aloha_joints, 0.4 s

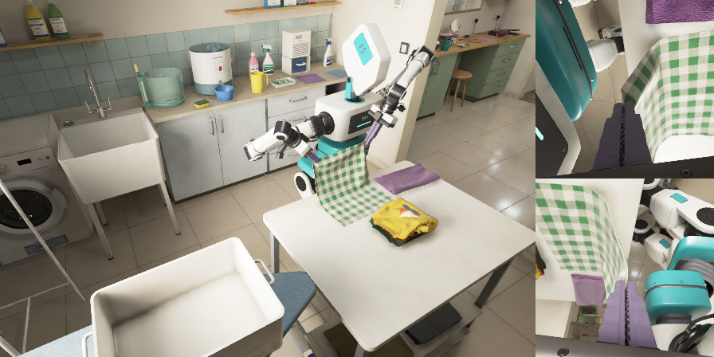R joints -51 66 93 117 -39 115 129, 199 -364 228, 3 68 -73, -99 11 6, 2. L joints 152 12 -114 112 -14 58 -28, 235 -64 228, -20 -29 -93, 98 -11 -17, 2. Torso joints 264. Base. Camera 1058 -1193 952, -68 45 -57, 57 82 -3
[2.654, 0.208, -1.985, 1.950, -0.241, 1.005, -0.487, 0.02, -0.897, 1.146, 1.615, 2.037, -0.673, 2.012, 2.250, 0.01, 0.264, 0.000, 0.000, 0.000]

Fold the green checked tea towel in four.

[2.618, 0.199, -2.010, 1.937, -0.266, 0.991, -0.507, 0.00, -0.907, 1.169, 1.557, 2.023, -0.713, 1.978, 2.206, 0.01, 0.264, 0.000, 0.000, 0.000]
